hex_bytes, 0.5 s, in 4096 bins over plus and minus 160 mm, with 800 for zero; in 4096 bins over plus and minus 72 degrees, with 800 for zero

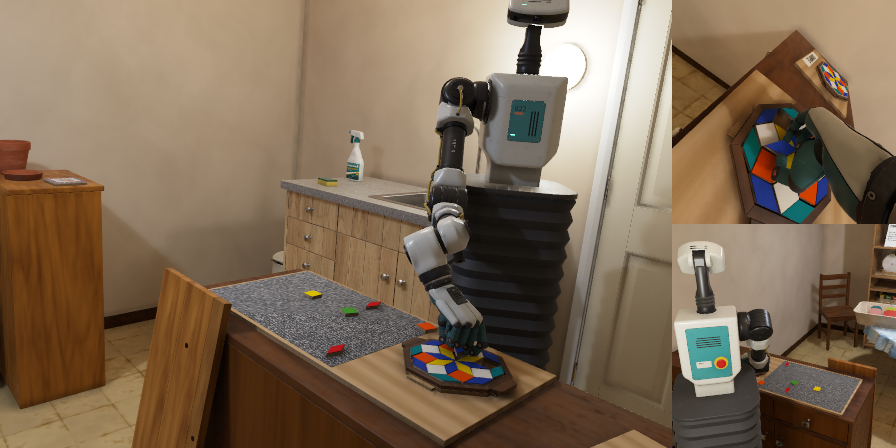R 280 464 998, 0 100 0, 67 0 -74, 10, tips 18 29 107, 18 63 109, 7 45 63, -10 43 56, -22 41 51. Base. Camera 496, 1 21 98, 100 -7 0

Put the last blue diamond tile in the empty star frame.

7F3801833800800800FFF7F47E68067F1831812800800800800800800800800800800800800
